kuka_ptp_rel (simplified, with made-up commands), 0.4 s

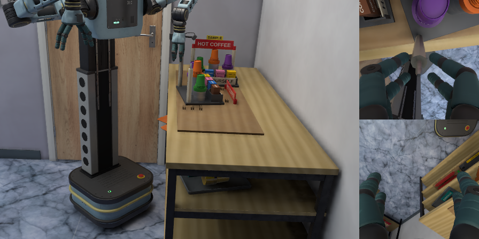R joints -49 80 75 124 99 -115 -63, 319 -411 308, 0 0 -100, 0 100 0, 112, tips 19 -66 131, 19 66 131, -19 66 131, -19 -66 131. L joints -44 130 38 137 -79 61 16, 332 187 175, 0 0 -100, 57 -82 0, 29, tips 19 23 131, 19 -23 131, -19 -22 131, -19 22 131. Torso joints 778. Base. Camera 1597 -1224 619, -61 70 -39, 74 67 6

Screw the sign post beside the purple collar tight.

R: PTP_REL {A1 -0.03, A2 -0.09, A3 -0.03, A4 0.08, A5 -0.06, A6 0.05, A7 -0.02}
L: PTP_REL {A1 1.15, A2 4.95, A3 -1.90, A4 -3.45, A5 3.84, A6 -3.56, A7 47.13}
L: GRIP(28.7)
